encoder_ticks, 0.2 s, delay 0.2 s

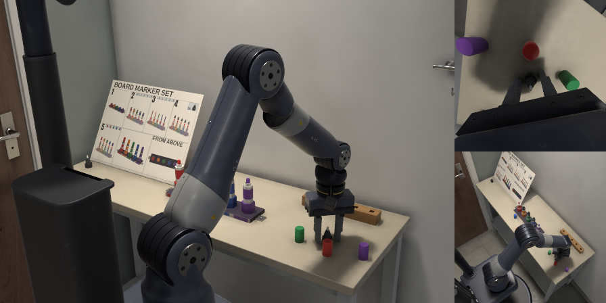R joints 15 39 91 0 51 -58, 489 -115 14, -1 1 -100, -68 73 1, 39. Torso joints 454. Base. Camera -554 -592 693, 75 56 -37, 59 -81 -3
2220,2487,3078,2052,2632,1387,39,454,0,0,2048

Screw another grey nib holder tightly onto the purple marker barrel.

2220,2487,3076,2051,2634,1388,2,454,0,0,2048
